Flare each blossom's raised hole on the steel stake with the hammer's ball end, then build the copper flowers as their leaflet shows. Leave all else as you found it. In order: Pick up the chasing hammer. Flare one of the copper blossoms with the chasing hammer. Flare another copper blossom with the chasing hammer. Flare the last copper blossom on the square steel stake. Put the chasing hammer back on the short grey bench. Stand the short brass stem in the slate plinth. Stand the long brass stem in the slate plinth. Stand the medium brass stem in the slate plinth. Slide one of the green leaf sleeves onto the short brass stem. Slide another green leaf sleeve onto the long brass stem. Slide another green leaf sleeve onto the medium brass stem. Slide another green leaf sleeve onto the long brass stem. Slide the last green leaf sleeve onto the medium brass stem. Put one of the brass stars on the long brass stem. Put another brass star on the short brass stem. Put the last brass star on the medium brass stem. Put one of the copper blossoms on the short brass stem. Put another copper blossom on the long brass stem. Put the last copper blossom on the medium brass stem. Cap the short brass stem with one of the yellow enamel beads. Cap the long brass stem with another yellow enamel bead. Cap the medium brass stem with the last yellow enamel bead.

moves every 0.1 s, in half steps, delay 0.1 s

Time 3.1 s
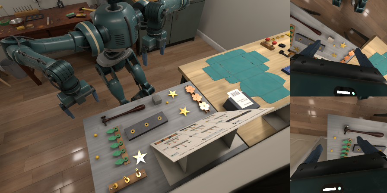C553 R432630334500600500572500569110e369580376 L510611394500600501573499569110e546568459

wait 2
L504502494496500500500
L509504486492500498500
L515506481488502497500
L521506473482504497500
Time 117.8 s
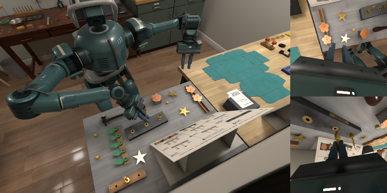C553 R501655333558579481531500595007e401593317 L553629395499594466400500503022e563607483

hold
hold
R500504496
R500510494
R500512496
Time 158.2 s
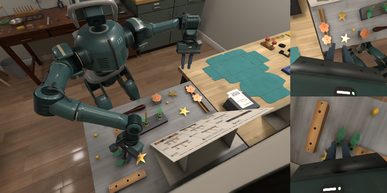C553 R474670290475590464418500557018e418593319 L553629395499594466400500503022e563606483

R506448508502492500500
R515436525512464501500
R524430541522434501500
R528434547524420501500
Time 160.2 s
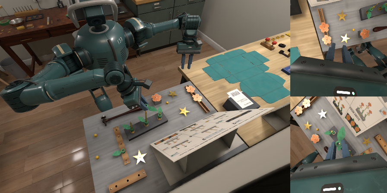C553 R499627333544590499498500400018e402586319 L553629395499594466400500503022e563606483

hold
hold
hold
R498506498
R498512496
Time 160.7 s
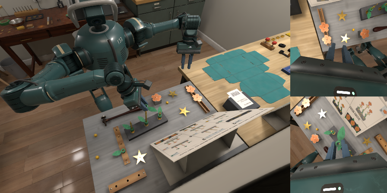C553 R499627333544590499498500400018e401586319 L553629395499594466400500503022e563606483

R498518498
R498522500
R500526500
R500530498
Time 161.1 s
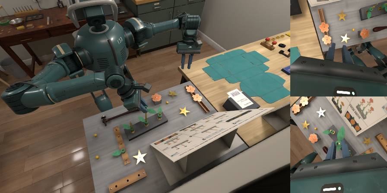C553 R499632332544590499498500400018e401588318 L553629395499594466400500503022e563606483

R500538500
R500546500e498512496
R498564498e498520494
R496582498e500530492
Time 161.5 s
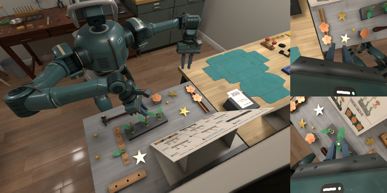C553 R499640332545589499498500400018e401592317 L553628395499594465400500503022e563606483

R496584496e502532492
R496570496e506528494
R496550496e504518496
R496530496
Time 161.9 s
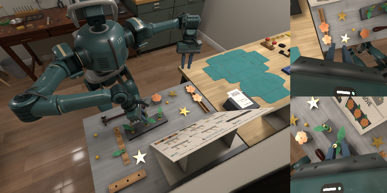C553 R499654333545589499499500400018e401597316 L553629395499594465400500503022e563606483

R496518496
R496514496498500504512
hold
R498506498500502502500
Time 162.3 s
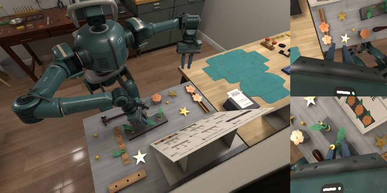C553 R499658332544590499499499400025e402598315 L553629395499594466400500503022e563606483

hold
R500498500500500500500
R498492500
R494486500
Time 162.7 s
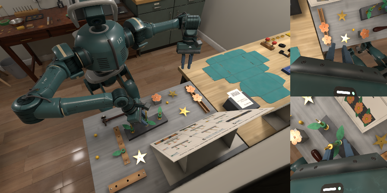C553 R499659332544590499498500400030e402598315 L553629395499594466400500503022e563606483

R488474501
R482460499500500500504
R476434497500498500500
R470414489500494500500
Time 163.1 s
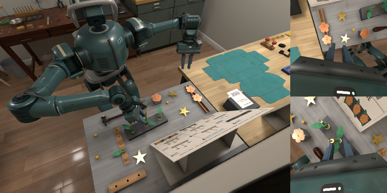C553 R496653332544590499498500400030e399596316 L553629395499594466400500503022e563606483

R456422464500490500500
R441444435500488502500e436496507
R434486417500486502500e430514507
R434528411500484500500
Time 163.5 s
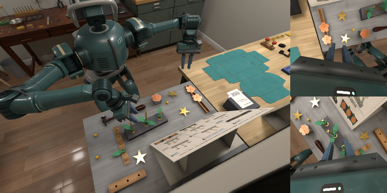C553 R487637324544590501504499400034e387593317 L553629395499594466400500503022e563606483

R438560413500484500500
R446574421500484500500
R461578438500488500500
R474576453498492500500
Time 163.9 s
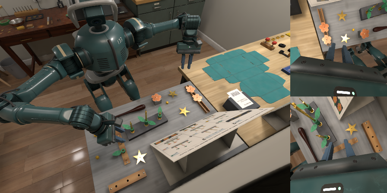C553 R473647306544590508517500401034e375602318 L553629395499594466400500503022e563607483

R485558473498494500500
R494536490
R500516498
R502506498
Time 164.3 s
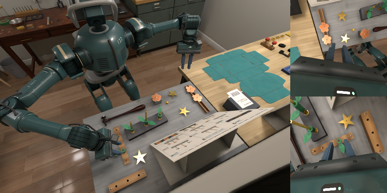C553 R469661299543590509521500402034e374608318 L553629395499594466400500503022e563607483

hold
hold
hold
R502508502500500502496
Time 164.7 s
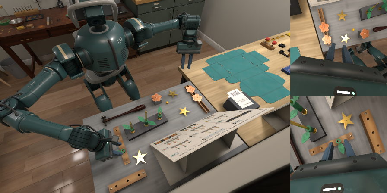C553 R469661299543590509521500402034e374608318 L553629395499594466400500503022e563607483

R504518504
R508534504500498500500e510506496
R510542504e510508496
R508534502e510508496
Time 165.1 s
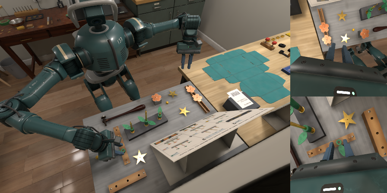C553 R471667300543590510522500403030e376609317 L553629395499594466400500503022e563606483

R504520500
R502510500
R502508500500500500480
hold
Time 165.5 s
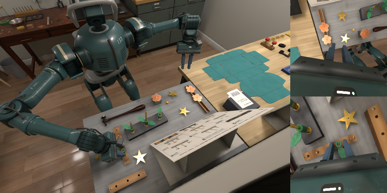C553 R471670300543590509522500403030e376610317 L553629395499594466400500503022e563606483

hold
hold
hold
R500494500
R500484502500498502500
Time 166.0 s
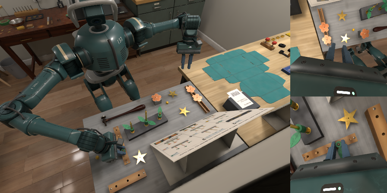C553 R472671300543590509522500403018e377610317 L553629395499594466400500503022e563606483

R500462504498494502500
R502446506494484504500
R503442512485456511500
R507448520479428517500
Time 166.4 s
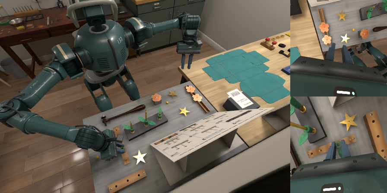C553 R472662301539591510532497405018e379606317 L553629395499594466400500503022e563606483

R509454524479414519500e558466493
R509458526483412519500
R509460526487410517500
R511460527493410516500
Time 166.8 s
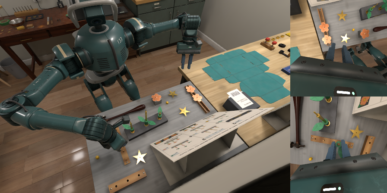C553 R474652306517597516584494445018e393600315 L553629395499594466400500503022e563606483

R511462529499410516500
R511462529503410514500
R511462531507410512500e570476511
R513462531513410513500e573470517
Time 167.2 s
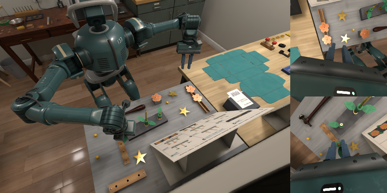C553 R476643312493598520599504511018e408595317 L553629395499594466400500503022e563607483

R512462533519410513500e573452527
R514466533522412511500e570444535
R518472537524424509500e562456539
R520482539522440507500e557482529
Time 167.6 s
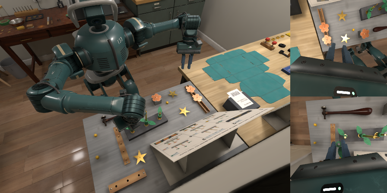C553 R478636319472593522575506566018e420587321 L553629395499594466400500503022e563606483

R513500525512468503500e530502511
R504516508504490500500e510508500
R500518500
R502510500
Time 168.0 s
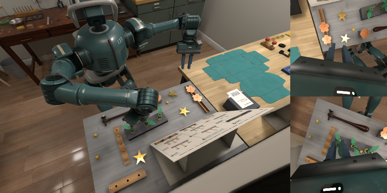C553 R481635324463590523554501584018e427586325 L553629395499594466400500503022e563607483

R500504500500500500500
hold
R500502498
hold
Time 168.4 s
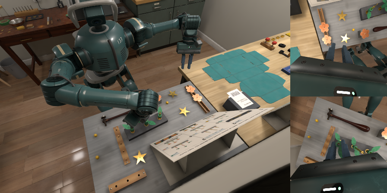C553 R481636324463590523553500585018e427587325 L553629395499594466400500503022e563607483

R500500500
hold
hold
R496506498
R494514498
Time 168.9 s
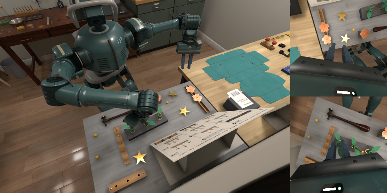C553 R481637324463590523553500584018e428587325 L553629395499594466400500503022e563607483

R494520498
R498522500
R500526500
R500530500
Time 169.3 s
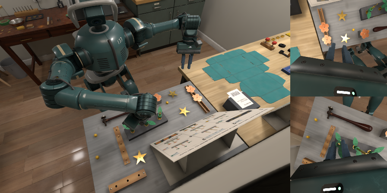C553 R480641324463590523553500585018e426588324 L553629395499594466400500503022e563607483

R500538500
R500544500
R500552500
R500554498
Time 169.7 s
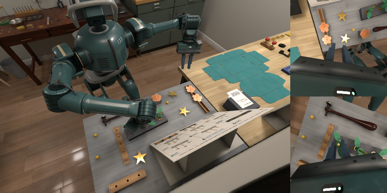C553 R480652324463590523553500585018e427594322 L553629395499594466400500503022e563607483

R500540498e502512498
R500522500
R500510500
R500508500500500500513
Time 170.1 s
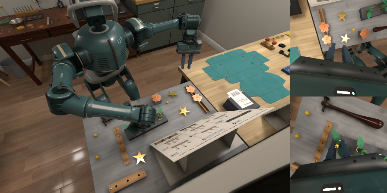C553 R480658324463590523553500585018e427596322 L553629395499594466400500503022e563607483

hold
hold
hold
L500500500500500500540
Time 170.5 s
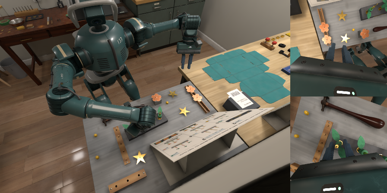C553 R480658324463590523553500584031e427596322 L553629395499594466400500503022e563607483

R502494498 L494496496500498500540
R506486496 L486498491502496500540
R510476494 L473528483508490502540
R510466494 L463566476514482503534
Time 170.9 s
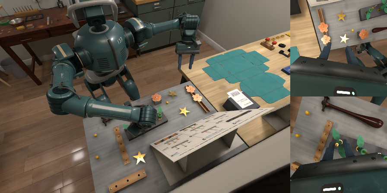C553 R481656323463590523553500584031e428596322 L551629394499594467400500501051e563606481

R500450504498504500500 L459596474518476503500
R481436515494514500500 L459608474520472503500
R447430522484538497500 L465604478518472503500
R419434522476560497500e380436488 L473590483514478501500
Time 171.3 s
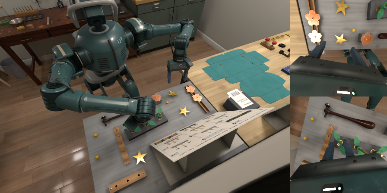C553 R479644325465591523560503580031e426590323 L542650388502598481402499482080e565610470

R403440514476574495500 L482564489510488500500
R400446505476580493500 L492540496504494500500
R396454495480582493500 L498518498
R394458487484582493500e357496523 L500504500
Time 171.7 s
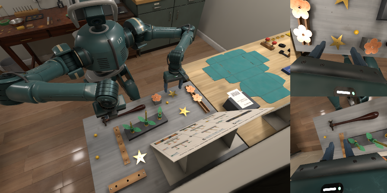C553 R458631327482596519594511534031e396579321 L539663387504599487404500473080e566614463

R393464479488584493500e360512532 Le500492502
R393470471490584494500e366532536
R394478459494584492500
R402490447498580490500 L500500500
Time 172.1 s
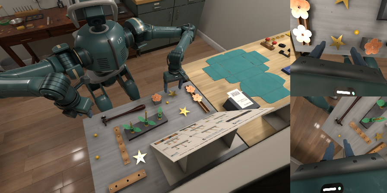C553 R435624322500599516595505471031e366582328 L539663387503599487404500473080e566614463

R431510439500562492500
R463526436500542496500
R490528451500524500500
R503522472
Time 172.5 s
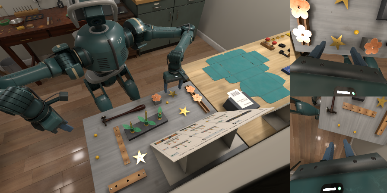C553 R422626309512598513576500434031e351594333 L539663387503599487404500473080e566614463

R505512486500502500500
hold
hold
hold
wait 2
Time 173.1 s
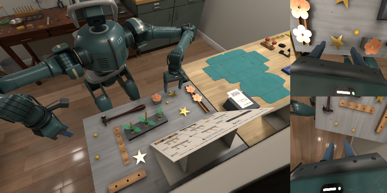C553 R423628307512598513574500433031e351595332 L539663387504599487404500473080e566614463

L498500500
hold
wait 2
L498508500500500500494
L498520498
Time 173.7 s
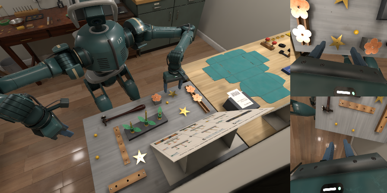C553 R423628307512598513574500433031e351595332 L539663387504599487404500473080e566614463

L496536498
L496544498
L498534498
L500520498
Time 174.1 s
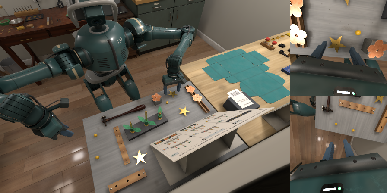C553 R423628307512598513574500433031e351595332 L538671386503599487404500473074e565617463

L500512500
L502508500500500498472
hold
hold
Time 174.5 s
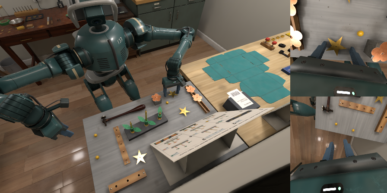C553 R423628307512598513574500433031e351595332 L538673386504599487404500473069e565618462

hold
hold
hold
hold
L500494500500500500490
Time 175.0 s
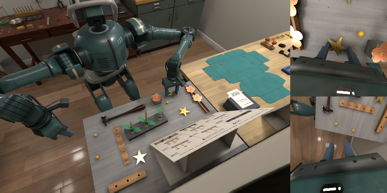C553 R423628307512598513574500433031e351595332 L538673386504599487404501473054e565618462

L498484498
L492464492500504500500
L485446481500510500500
L470430461502530500500
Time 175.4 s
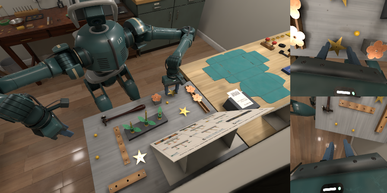C553 R423628307512598513574500433031e351595332 L536666384504599486403501476054e566615460

L453422442504550500500
L443422429504562500500
L441424425504566500500
L439428425502568500500
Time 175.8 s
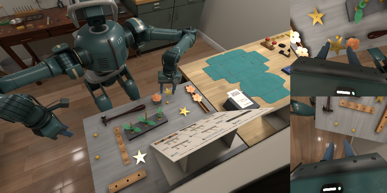C553 R423628307512599513574500433031e351595332 L527651371499599489401500514054e564610445

L438432423500568500500e460458408
L438434421498568500500e452460410
L438436421498568502500
L438440419498568502500
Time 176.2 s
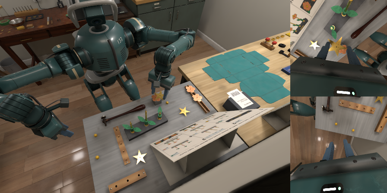C553 R423628307512599513574500433031e351594332 L511634352492599492425499567054e551600419

L438446419496564502500
L441462425496546502500
L453482438496526502500
L474502463498512500500
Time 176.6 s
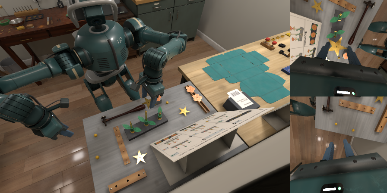C553 R423629307512599513574500433031e351594332 L499625336488599494454499589054e536595404

L493514488
L502514498
L502508500
L500506500
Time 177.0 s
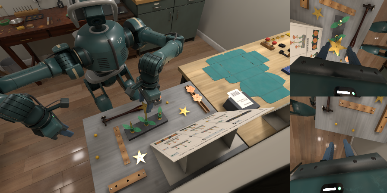C553 R423628307512599513574500433031e351595332 L498628334488599494455500589054e535596403

hold
hold
hold
L502508500
L502514500
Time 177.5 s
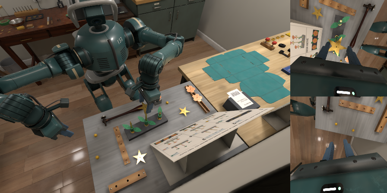C553 R423628307512598513574500433031e351595332 L498628334488599494455500589054e535596403

L502514500
L500510500
L500508500
L500508500
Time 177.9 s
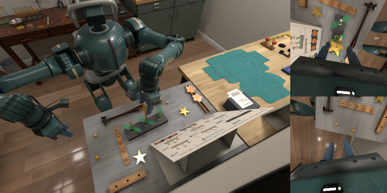C553 R423628307512598513574500433031e351595332 L498631334488599494455500589054e536598403

L502510500
L502510500
hold
hold
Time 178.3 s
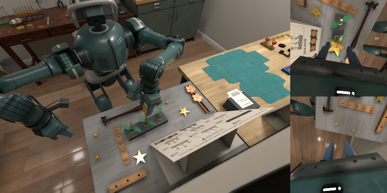C553 R423628307512598513574500433031e351595332 L498633334488599494455500589054e536599403

hold
L500504500
L500510500
L500512500
L500512500500500500520
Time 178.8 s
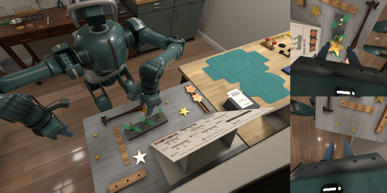C553 R423628307512598513574500433031e351595332 L498634334488599494455500589054e537599403

hold
hold
hold
hold
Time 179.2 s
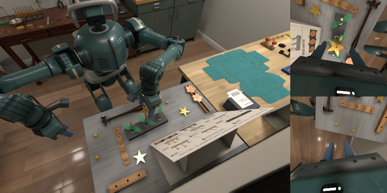C553 R423628307512598513574500433031e351595332 L498636335488599494455500589074e537600403

L500494500
L502484502
L506468504
L516460507500498500506
L553482520500494500500
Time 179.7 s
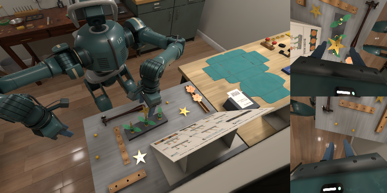C553 R423628307512598513574500433031e351595332 L499632335488599494455500589074e537598403

L590514536500488500500
L606540545500482500500
L604552543500480500500
L600560541500480500500
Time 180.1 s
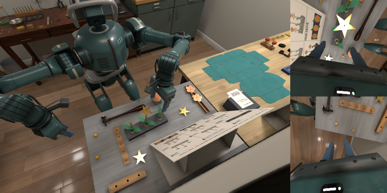C553 R423628307512598513574500433031e351595332 L518635343489599492446500584080e550602417

L598566541500478500500
L596570539500478500500
L590572536500480500500
L577568530500484500500
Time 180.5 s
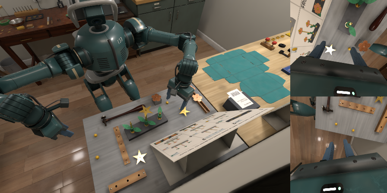C553 R423628307512598513574500433031e351595332 L540650351490599490433500574080e559611431

L563562525500488500500
L539548516
L518532507500498500500
L506516500
